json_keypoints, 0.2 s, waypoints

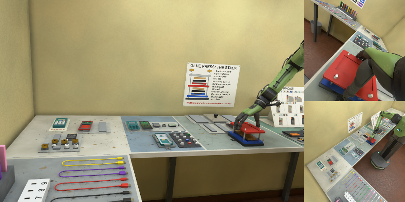R 255 -309 76, 4 7 -100, 97 22 5, 96, tips 15 -15 121, 21 112 121, 4 111 123, -13 111 119. Base. Camera 825 894 478, -2 -97 -23, -100 0 7
{"arm": {"points": [250.1, -317.4, 195.4, 198.3, -321.8, 72.7, 311.2, -296.1, 78.8], "thumb": [15.1, -15.3, 121.1], "index": [21.4, 111.5, 121.1], "middle": [3.6, 110.6, 122.8], "ring": [-12.8, 110.8, 119.4]}, "base": [0.0, 0.0, 0.000]}

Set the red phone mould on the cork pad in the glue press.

{"arm": {"points": [250.5, -316.7, 171.2, 198.6, -321.0, 48.6, 311.6, -295.5, 54.7], "thumb": [13.3, 7.8, 125.1], "index": [21.5, 92.1, 126.9], "middle": [4.1, 100.8, 123.9], "ring": [-12.3, 104.2, 121.3]}, "base": [-0.1, 0.0, 0.000]}
